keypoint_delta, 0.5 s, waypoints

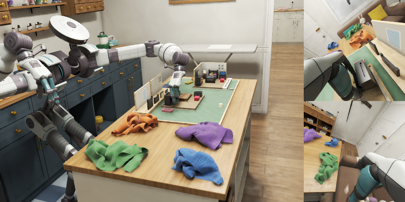R -455 370 1138, 1 100 0, 68 -1 -73, 119, tips 21 -14 152, 30 130 154, 6 130 155. L 103 610 1685, 4 100 -2, 29 0 96, 39, tips 23 -14 153, 22 -90 155, 9 -56 79. Base. Camera 670, -2 34 94, 100 7 0

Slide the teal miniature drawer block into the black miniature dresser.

R500500500t500500500 L522507496449497499456496529t502477497i503522495m500500500 B500500500
